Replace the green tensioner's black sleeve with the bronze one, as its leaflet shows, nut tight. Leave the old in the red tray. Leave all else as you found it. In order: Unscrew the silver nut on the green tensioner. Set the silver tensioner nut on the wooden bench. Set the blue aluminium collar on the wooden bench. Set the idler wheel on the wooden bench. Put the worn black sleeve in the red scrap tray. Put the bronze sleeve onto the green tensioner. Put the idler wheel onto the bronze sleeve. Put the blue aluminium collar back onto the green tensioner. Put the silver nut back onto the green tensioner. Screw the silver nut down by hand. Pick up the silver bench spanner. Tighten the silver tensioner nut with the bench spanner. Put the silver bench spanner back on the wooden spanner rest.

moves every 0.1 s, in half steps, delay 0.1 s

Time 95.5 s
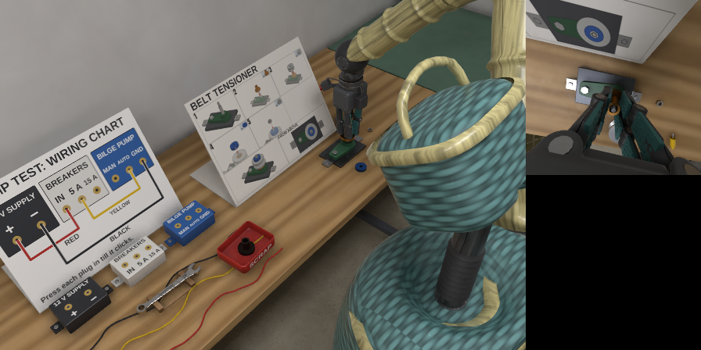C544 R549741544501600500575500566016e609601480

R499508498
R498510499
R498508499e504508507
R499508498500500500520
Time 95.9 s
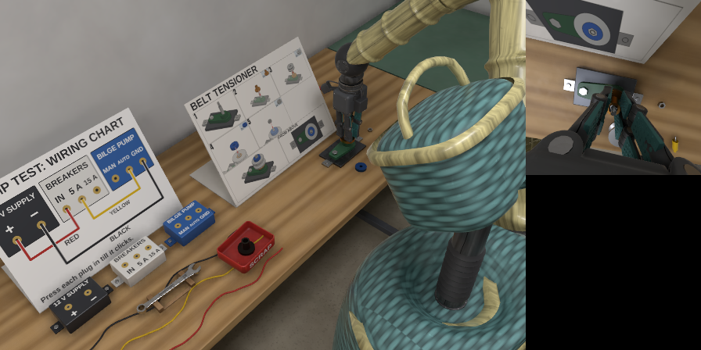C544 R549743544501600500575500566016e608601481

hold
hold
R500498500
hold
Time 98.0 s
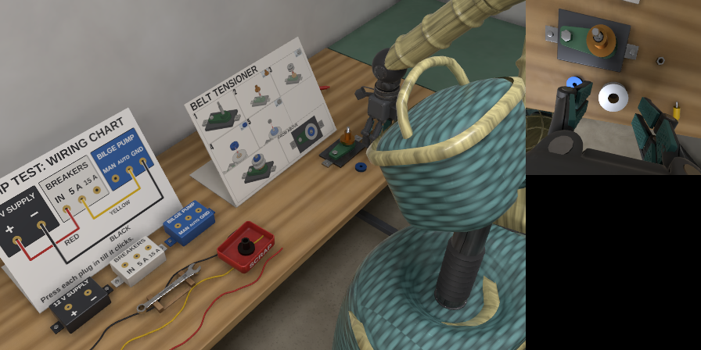C544 R571743536500600500576500565076e626598474

hold
R501516498
R502530499
R501542498
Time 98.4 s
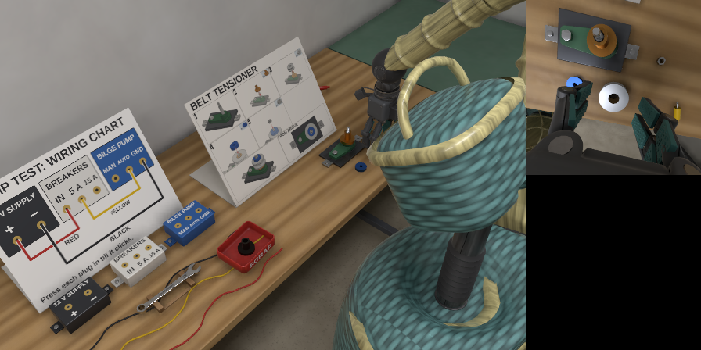C544 R571745536500600500575500566076e625598474

R501542498
R501534498
R500522500
R498510499
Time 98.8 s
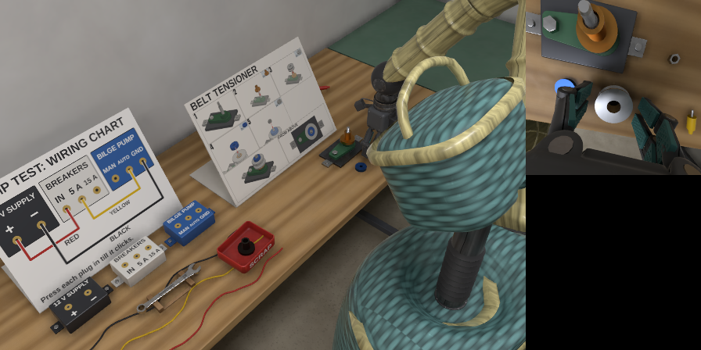C544 R571753536500600500575500566076e621602479

hold
hold
R501498498500500500460
R501500498500500500460
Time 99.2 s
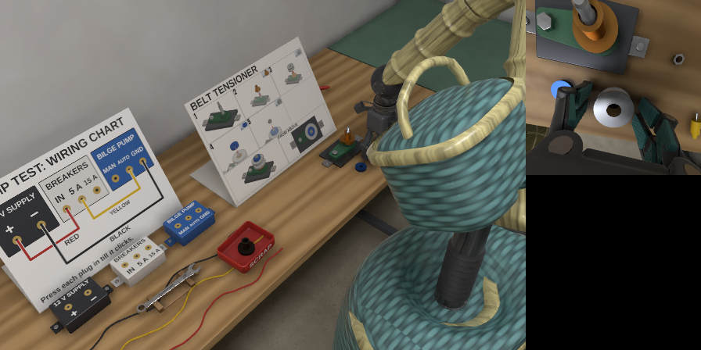C544 R571755536500600500575500566076e621602480

R500500500500500500460
R500500500500500500460
R498498499500500500490
R498498499500500500490
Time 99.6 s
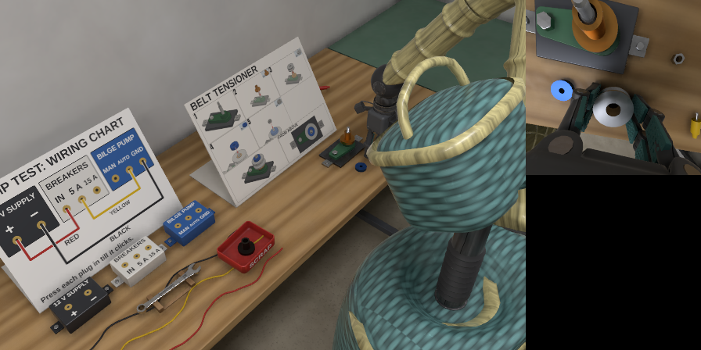C544 R571755536500600500575500566053e621602480

R500498500500500500490
hold
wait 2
R499500498
hold
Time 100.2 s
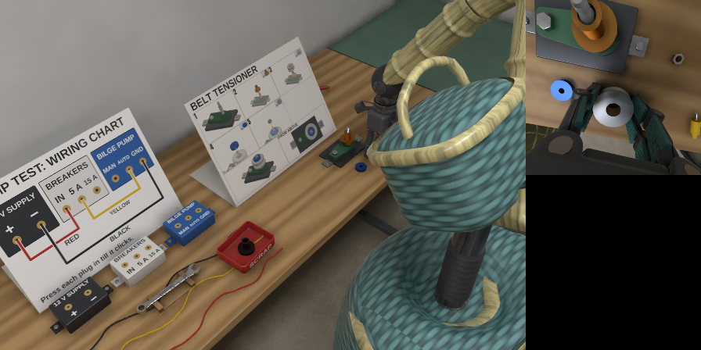C544 R571755536500600500575500566053e621602480

hold
hold
R500480500
R500458500e519484477
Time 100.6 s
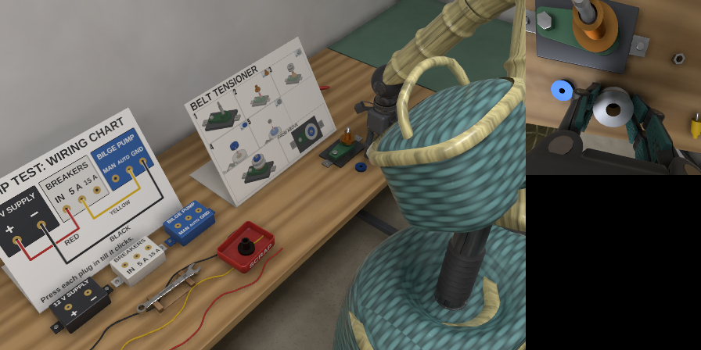C544 R571754535500600500575500566053e621602480

R498432499e527474464
R494416500e527470458
R477414508e513474462
R456424516e494482477
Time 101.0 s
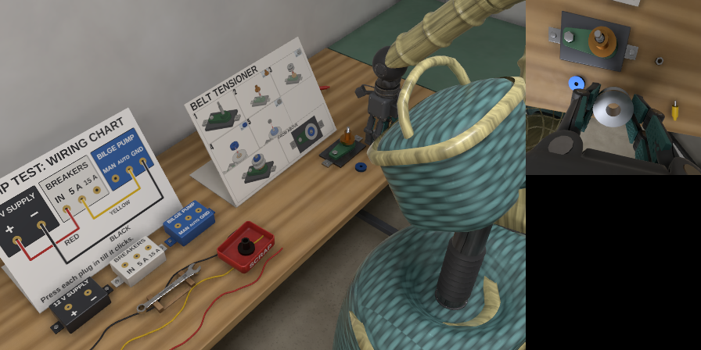C544 R570739536500600500575500566053e626597473

R429446527501500498500e466494502
R413468535
R420502531
R436528525
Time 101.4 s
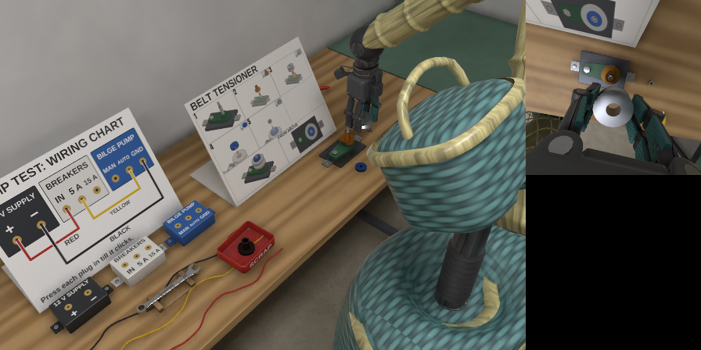C544 R555730542501600500575499566053e619595472

R467538513
R491536503
R501520498
hold
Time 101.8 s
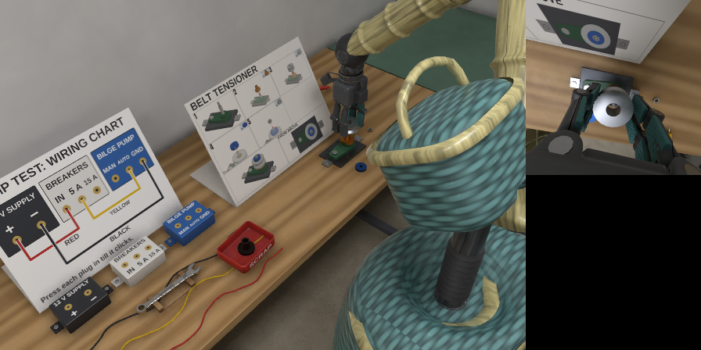C544 R549737544501600500575500566053e611599478

hold
hold
R501500498
R500504500
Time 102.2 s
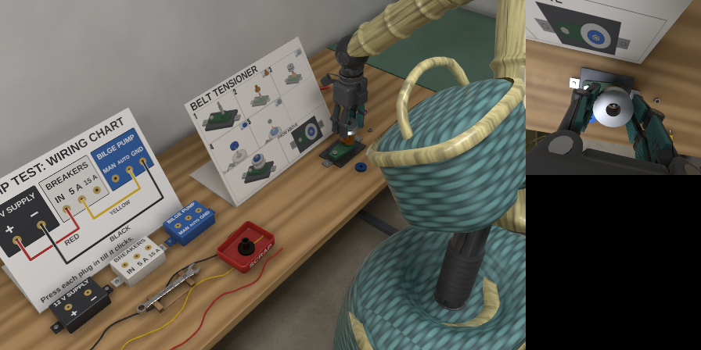C544 R549737544500600500575500566053e610599479

R500508500
R500510500
R500510500
R500508500
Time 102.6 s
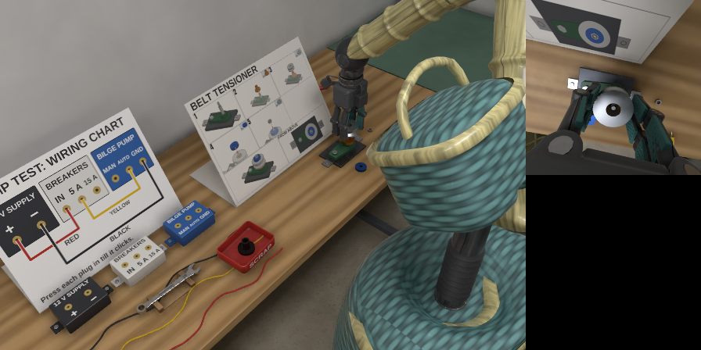C544 R549739545500600500575500566053e610600480

R501508498
R501510498
R500510500
R498510499
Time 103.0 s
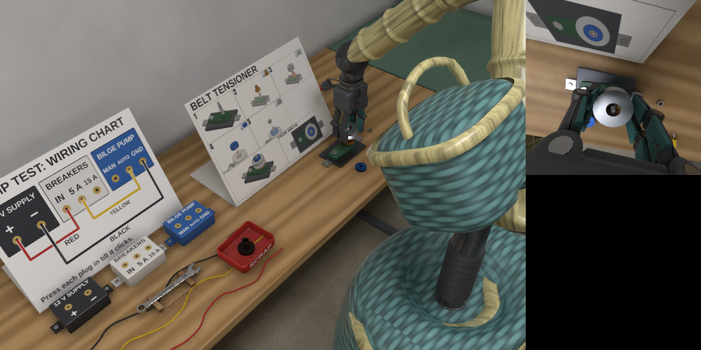C544 R549742544500600500575500566053e609601481

R498510499
R501508498
R501508498
R500508500
